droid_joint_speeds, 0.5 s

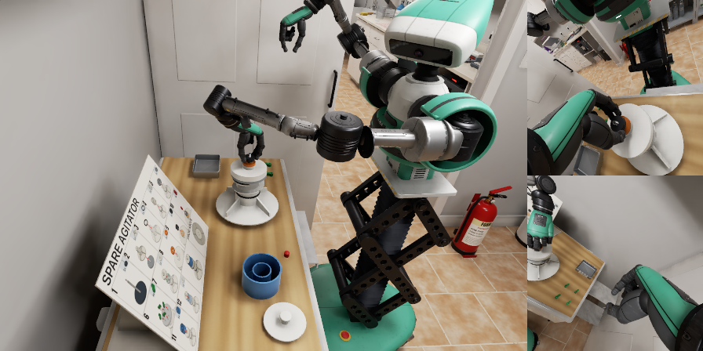R joints 145 78 -94 120 -82 98 -138, 364 -291 464, 0 0 -100, 100 0 0, 7, tips 15 31 124, 15 62 125, 6 44 75, -10 40 66, -21 39 59. L joints 93 8 -87 44 123 -104 -105, 508 21 214, 0 0 -100, 83 56 0, 26, tips 15 -25 125, 24 -66 126, 6 -66 125, -10 -40 66, -22 -39 59. Torso joints 323. Base. Camera 571 923 751, -10 -83 -56, -99 8 6

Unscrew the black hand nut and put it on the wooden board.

[0.01, -0.01, 0.01, -0.01, 0.01, 0.01, 0.00, 0.92, 0.000, 0.000, 0.000, 0.000, 0.000, 0.000, 0.000, 0.000, 0.000, 0.000, 0.000, 0.000, 0.000, 0.000, 0.000, 0.02, 0.42, -0.03, 0.62, 0.06, 0.60, 0.80, 0.91, 0.003, -0.025, -0.010, -0.002, 0.018, -0.004, 0.000, 0.013, -0.005, 0.000, 0.000, -0.007, 0.001, 0.000, -0.006, -0.004, 0.000, 0.000, 0.000]
